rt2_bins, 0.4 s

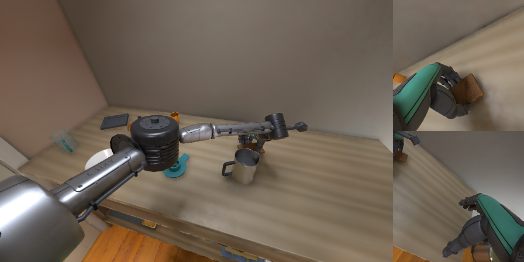R 364 -432 232, 0 0 -100, 100 0 0, 96, tips 15 -12 123, 21 106 124, 4 106 125, -13 107 122, -28 104 102. L 614 -77 25, 0 0 -100, -93 -36 0, 53, tips 16 -12 125, 21 -80 125, 4 -80 125, -13 -80 122, -27 -76 109. Base. Head 15 33. Camera 144 24 479, 73 23 -64, 26 -96 -4

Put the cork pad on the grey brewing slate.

0 128 128 128 128 128 128 0 128 128 128 128 128 128 128 128 128 128 128 128 128 128 128 128 136 163 128 128 128 153 128 128 128 128 128 128 128 128 128 128 128 128 128 128 128 128 128 128 128 128
